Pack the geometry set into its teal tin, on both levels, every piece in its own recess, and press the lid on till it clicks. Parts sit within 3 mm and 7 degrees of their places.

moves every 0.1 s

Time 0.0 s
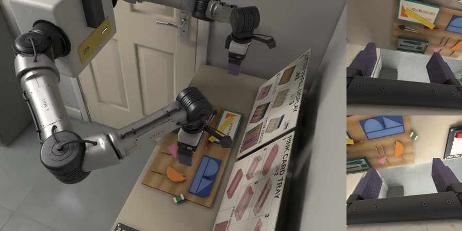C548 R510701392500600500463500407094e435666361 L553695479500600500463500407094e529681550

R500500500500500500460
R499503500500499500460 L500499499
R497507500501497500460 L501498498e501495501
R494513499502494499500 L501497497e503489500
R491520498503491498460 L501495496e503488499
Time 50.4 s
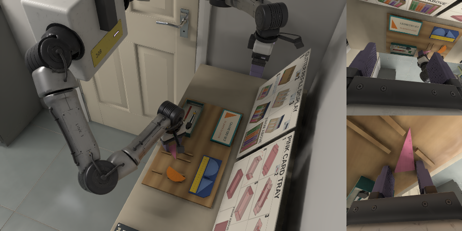C548 R495765442500600501413501450043e440721381 L567682462500600500463500407094e543657537

hold
hold
R500500500500500500493
hold
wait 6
R500497500
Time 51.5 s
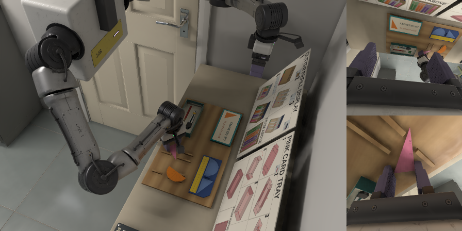C548 R495765442500600501413501450038e440721381 L567682462500600500463500407094e543657537

R500494500
R501488499500501500500
R503484496500503500500
R509486490500507500500
R516493483500511500500e502492494
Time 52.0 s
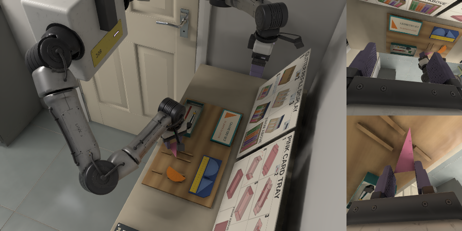C548 R496759440500600501411501455038e441719380 L567682462500600500463500407094e543657537

R524498474501517500500e501492494
R531499466502523500500e501494494
R535500459501527500500e502495496
R538500457501528499500e505495498
R538499457501528499500e508494500
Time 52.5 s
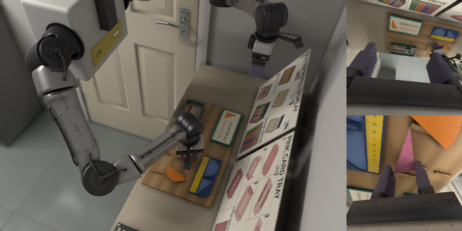C548 R512758422501600503400501495038e443716377 L567682462500600500463500407094e543657537

R536500459502527500500e511495501
R531500466501523500500
R524501474501518500500
R515503484500512499500
R508506491500506499500
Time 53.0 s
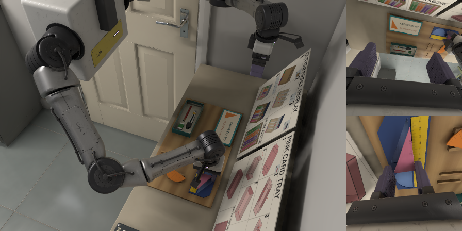C548 R527759405502600505406500533038e448714379 L568682462500600500463500407094e543657537

R503506497
hold
R500502501
R500501500
hold
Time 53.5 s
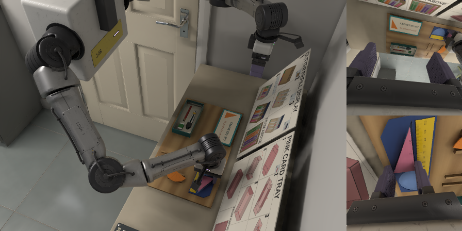C548 R528761404503600504406501534038e448714379 L567682462500600500463500407094e543657537

hold
R500501500500502500500
R500503500500503500500
R500505501
R500506500
R500505500
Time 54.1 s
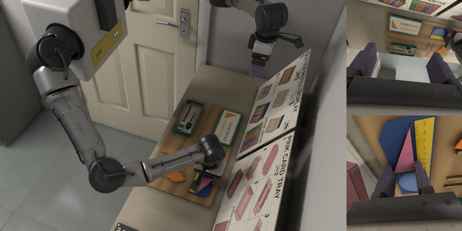C548 R528762405503600504407501537038e448715380 L567682462500600500463500407094e543657537

R500503500
R499501499
R498500498
R499500498
R500500499500500500505
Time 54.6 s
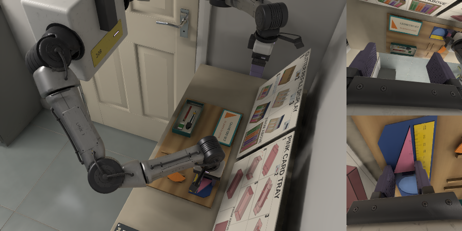C548 R527763404503600504407501537038e447715380 L567682462500600500463500407094e543657537

hold
hold
hold
hold
hold
R500498500
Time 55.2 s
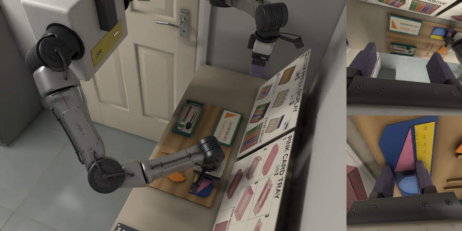C548 R527763404503600504407501537043e447715380 L567682462500600500463500407094e543657537

R500495500
R499490500500499500500
R498488500500497500509
R493491500499492500500
R487495501499485500500
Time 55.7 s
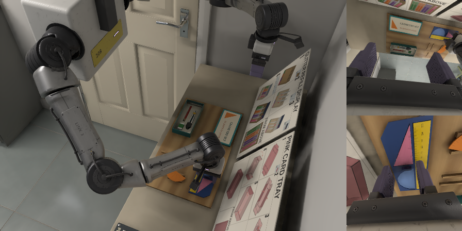C548 R526759404503600504405501532047e447714378 L568682462500600500463500407094e543657537

R480499501499475500500
R474500501499467500500e483491483
R469500501499462500500
R467500501499459500500
R467501502498459500500
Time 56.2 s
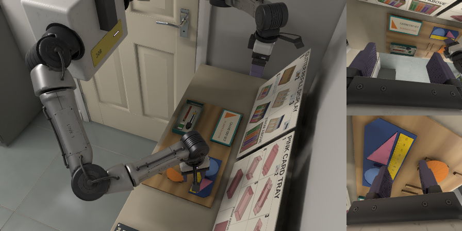C548 R512758405501600503404502471052e437710370 L567682462500600500463500407094e543657537

R470500502498462500500
R475500501499468501500
R480500500499475501500
R488500500499484500500
R494501501500492500500
